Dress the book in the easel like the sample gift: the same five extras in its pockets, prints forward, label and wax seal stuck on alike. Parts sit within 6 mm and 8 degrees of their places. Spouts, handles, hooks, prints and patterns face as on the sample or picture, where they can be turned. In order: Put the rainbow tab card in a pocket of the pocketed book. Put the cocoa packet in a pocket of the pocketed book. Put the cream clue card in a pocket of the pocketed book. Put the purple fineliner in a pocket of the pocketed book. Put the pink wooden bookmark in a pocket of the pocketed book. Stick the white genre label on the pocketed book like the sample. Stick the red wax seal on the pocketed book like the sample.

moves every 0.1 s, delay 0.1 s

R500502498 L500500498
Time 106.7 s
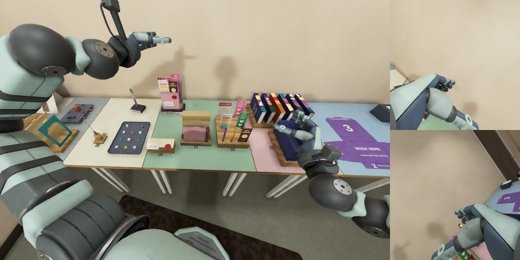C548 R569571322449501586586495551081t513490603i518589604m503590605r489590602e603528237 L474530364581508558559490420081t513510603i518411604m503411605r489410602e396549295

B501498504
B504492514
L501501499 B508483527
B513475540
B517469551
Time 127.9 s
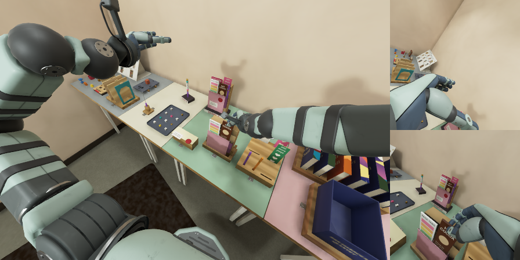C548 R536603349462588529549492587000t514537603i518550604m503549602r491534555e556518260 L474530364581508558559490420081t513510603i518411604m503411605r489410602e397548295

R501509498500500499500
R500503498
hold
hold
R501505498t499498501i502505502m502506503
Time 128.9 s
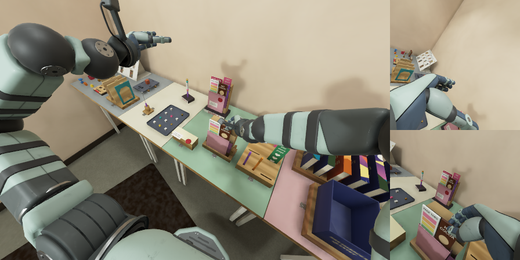C548 R536609349463588529548492587001t514538603i519552605m505551604r491534552e554521264 L474530364581508558559490420081t513510603i518411604m503411605r489410602e397548295

Rt500507497m500497499r500500498
Rt500506498i500495499r500500498
R501498498t500504498i500497499m500499499
R503489498500500501500t500502500i500499500m500499500r500500501
R508480498t500500499i499500500m500501500
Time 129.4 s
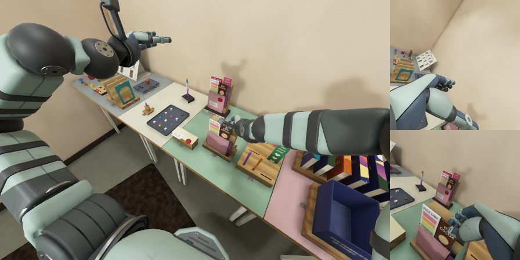C548 R536608348463588529549492587002t514537603i520552605m505551604r492534550e554521264 L474530364581508558559490420081t513510603i518411604m503411605r489410602e397548294

R522479502500500502500t500500499i500501500
R535484507500501503500t500499500i500501500m500501500
R545492513500501503500i500502500m500502500
R552498519500501502500t499506498i500503500m500503500
R556506520500502502500t495509496i500505500m500505500r500500501
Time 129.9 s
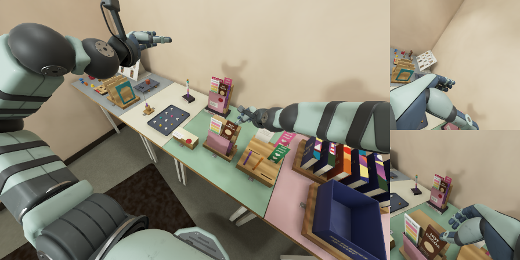C548 R550600353459587528549495587026t520515607i519554605m505553604r491534551e566519261 L475530364581508558558490420081t513510603i518411604m503411605r489410602e398548296

R562508522501503501500t493518496m500504501r500500503
R551515517499501502500t497501498m500502501
R545517513500501502500t499495501m500500501r500500503
R541519510501501502500i501499500
R540523510500501502500i501498501
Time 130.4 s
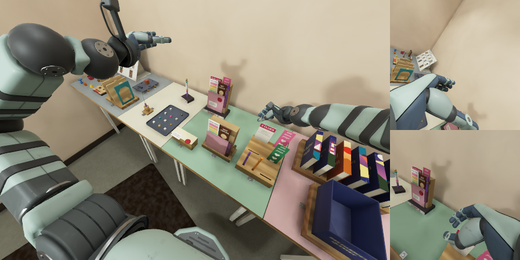C548 R576607362456585528551498586021t513525604i519558605m505557605r491534555e579530264 L474530364581508558559490420081t513510603i518411604m503411605r489410602e396548294

R539528511500501502500
R536530510500500502500i500499500
R527530507500500502500t500499500
R517528504
R508524501
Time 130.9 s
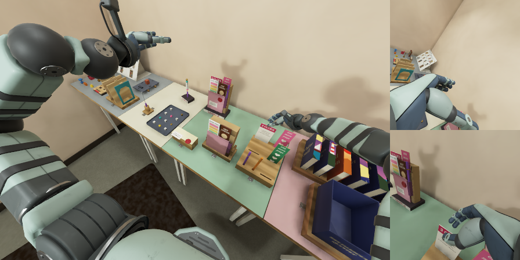C548 R594622367453584528551500586021t513523605i520556605m505556605r491534555e589549270 L474530364581508558559490420081t513510603i518411604m503411605r489410602e396548294

R502519499
R500511498
hold
hold
hold
Rt500505500i498498500m499497500
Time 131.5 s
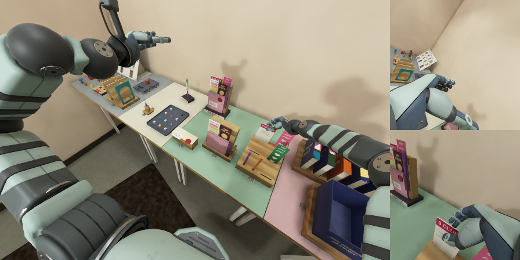C548 R596629367453584528552500586022t513522605i520557605m505556605r491534555e590556272 L474530364581508558559490420081t513510603i518411604m503411605r489410602e396548294

R500500499t500507500i498495499m499495498
Rt500507499m499495498
Rt501508499i500495499m499495498
Rt501508499i500495499m499495498
Rt501507499i500495499m499495498
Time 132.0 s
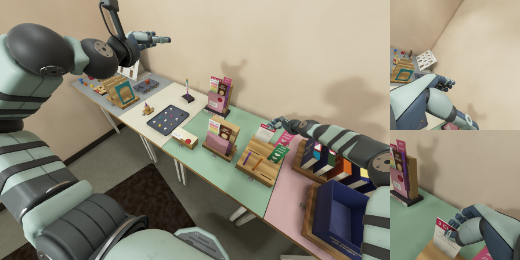C548 R596629368453584528552500586007t513531604i518551604m504550603r491534555e590556272 L474530364581508558559490420081t513510603i518411604m503411605r489410602e396548294

Rt501508498i499495498m500495498
Rt501507498i499495498m500496498
Rt501510496i499495498m501496497
Rt501511495m501496497
Rt501512495m500496497
Rt501512495
R501499498t500512495m500496498
R501490498
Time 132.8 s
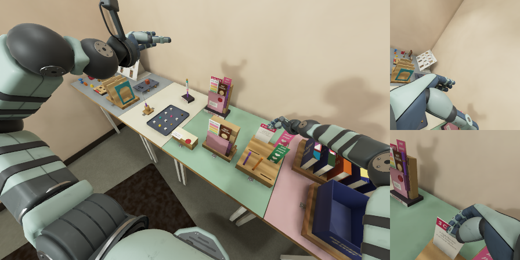C548 R596629368453584528551500586000t514537603i517547603m503546601r491534555e590556272 L474530364581508558559490420081t513510603i518411604m503411605r489410602e396548294

R500480498
R500473499
R498470498
R492466497
R485464496501500501500
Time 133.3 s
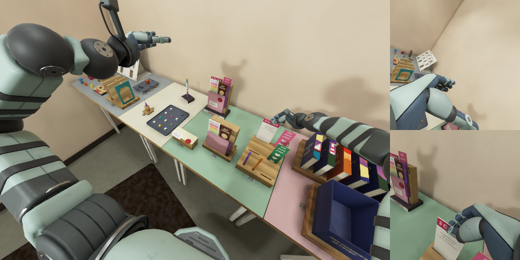C548 R596618367454584528552500586000t514537603i517548603m504546601r491534555e589549269 L474530364581508558559490420081t513510603i518411604m503411605r489410602e396548294

R476464494502500501500
R469464493502499501500
R466464493502499500500
R465464493502499500500
R466464492502499501500
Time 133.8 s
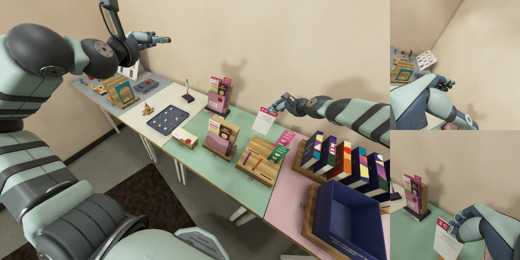C548 R582597365452582531551498586000t514537603i517548603m504546601r491534555e583532263 L474530364581508558559490420081t513510603i518411604m503411605r489410602e396548294

R466464492502499501500
R466465492502499501500
R465467493502499501500
R464471493502499501500
R463476493502499501500
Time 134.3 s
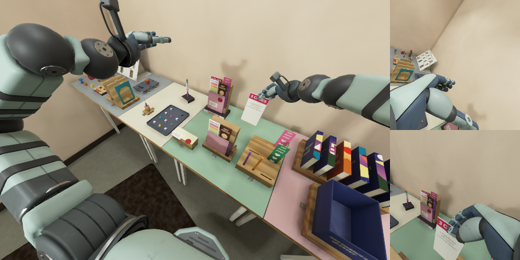C548 R563578362451580533550495586000t514537603i517548603m504546601r491534555e574520256 L474530364581508558559490420081t513510603i518411604m503411605r489410602e396548295

R461483493502499501500
R460489493502500501500
R461495494503500501500
R463499494503500501500
R470501495
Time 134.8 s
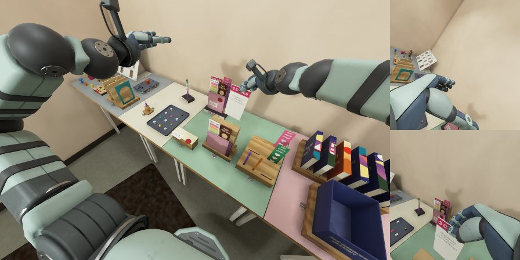C548 R539569360449578537549492587000t514537603i517548603m504546601r491534555e561513253 L474530364581508558559490420081t513510603i518411604m503411605r489410602e396548295

R479502496501500501500
R489502497
hold
hold
hold
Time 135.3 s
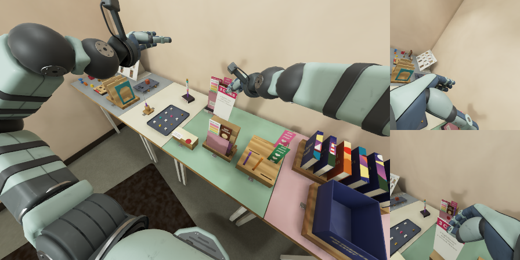C548 R531569359448577538550491586000t514537603i517548603m504546601r491534555e558513253 L474530364581508558559490420081t513510603i518411604m503411605r489410602e397548295

R499504495501498500500
R496508492501497500500
R496509491501498500500
R497509492
R497509493501500500500
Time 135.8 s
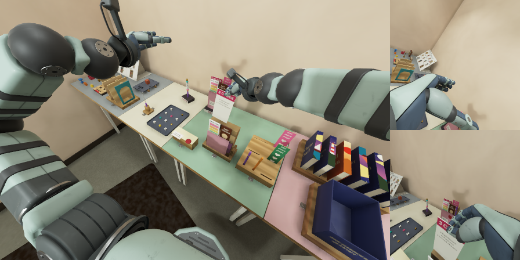C548 R530572356447577537547490588000t514537603i517548603m504546601r491534555e558513252 L474530364581508558559490420081t513510603i518411604m503411605r489410602e397548295

R497509494
R498508496
R499509497
R501510499
R502510501
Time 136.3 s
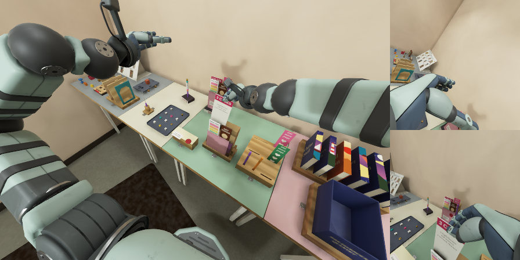C548 R528576355447576538547489588000t514537603i517548603m504546601r491534555e558513253 L474530364581508558559490420081t513510603i518411604m503411605r489410602e397548295

R502510502501500500500
R502510502
R502509500
R502508499
R502507497
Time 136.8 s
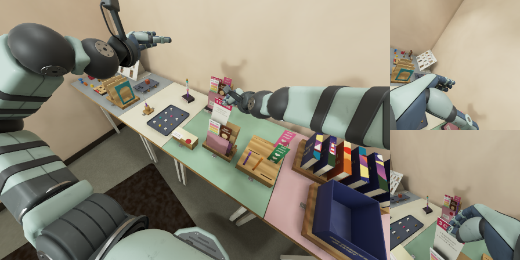C548 R529581356448576538547489587000t514538603i517548603m504546601r491534555e558515256 L474530364581508558559490420081t513510603i518411604m503411605r489410602e397548295

R503507497
R502507497
R500508498499500500500
R498511501497500499500
R496514504496500498500
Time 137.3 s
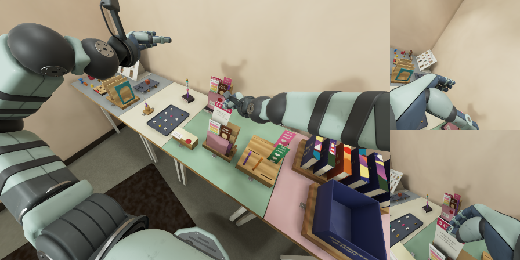C548 R529585356448576538547489588000t514538603i517548603m504546601r491534555e559516257 L474530364581508558559490420081t513510603i518411604m503411605r489410602e396548295

R494516506495500497500
R494517506494500498500
R497519503496500499500
R500522500
R500522499
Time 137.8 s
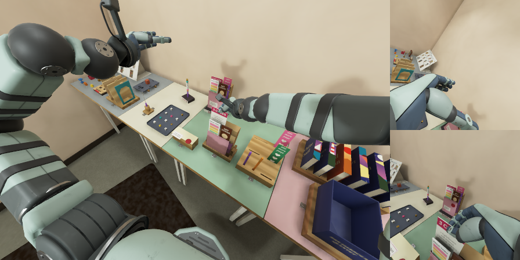C548 R527594359450581530547495588000t514538603i517548603m504546601r491534555e555521263 L474530364581508558559490420081t513510603i518411604m503411605r489410602e397548294

R500519498
R501511498
R501504498
hold
hold
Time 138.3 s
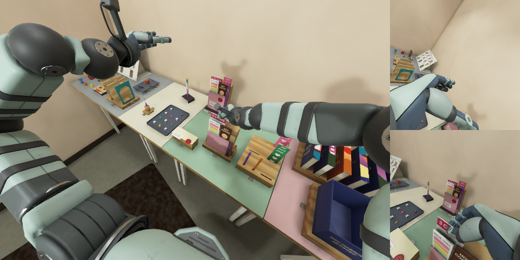C548 R527602359451581530547495588000t514538603i517548603m504546601r491534555e555524266 L474530364581508558559490420081t513510603i518411604m503411605r489410602e397548294

R501504499t499491502i502501502m501502504
R500508499t498490502m501503504
R500508499t498489502i502501502m501503504
R501506499t499496501m501502502
Rt500501500
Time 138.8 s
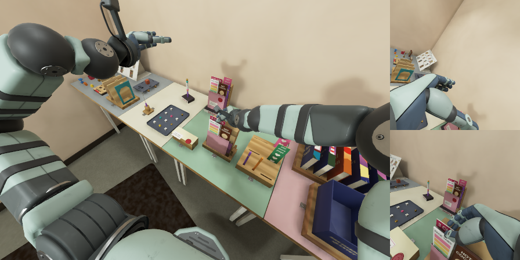C548 R527605359451581530547495588009t512528605i520549606m505549605r491534555e555525268 L474530364581508558559490420081t513510603i518411604m503411605r489410602e397548294

hold
R500500498i500500499m500500499
hold
hold
hold
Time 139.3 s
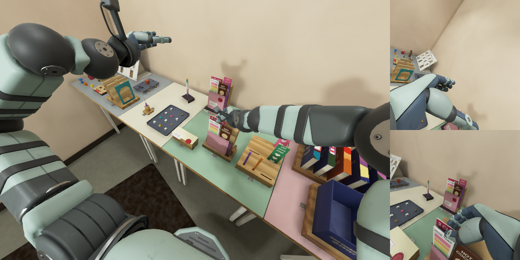C548 R527605359451581530547495588007t512530605i520549605m505549605r491534555e555526268 L474530364581508558559490420081t513510603i518411604m503411605r489410602e397548295

R504489496498502498500t500497499i500503500m500503500
R509479492497504496500t500493499i500507500m500507500
R519480483496506495500t500491500i500508500m500508500
R529487474494507495500
R535495470494507494500
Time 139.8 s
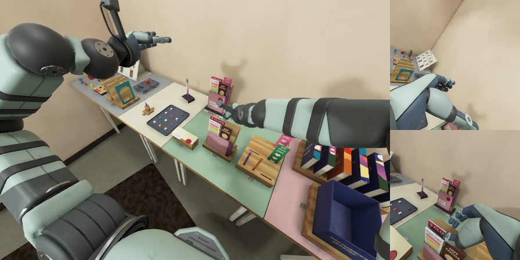C548 R533598354458586529553497585021t512523604i520556605m505557605r491534555e554520262 L474530364581508558559490420081t513510603i518411604m503411605r489410602e397548294

R537502468494507494500
R537509469494507494500
R535516470494508493500
R530526474493508493500
R525534478493508493500
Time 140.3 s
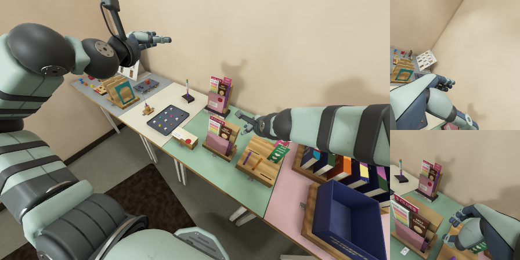C548 R552602337472593524564500577025t512520605i520558605m505558605r491534555e556513253 L474530364581508558559490420081t513510603i518411604m503411605r489410602e396548295

R519538482494507494500
R515539486496505496500
R510536490497504497500
R506532493e502516518
R503526496499501499500e510515515
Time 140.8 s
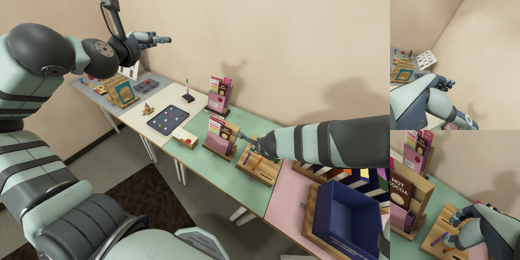C548 R561622330482597518572500570025t512520605i520558605m505558605r491534555e554519261 L474530364581508558559490420081t513510603i518411604m503411605r489410602e396548295

R502520498e508513512
R501511499e503507506
R500504498
hold
hold
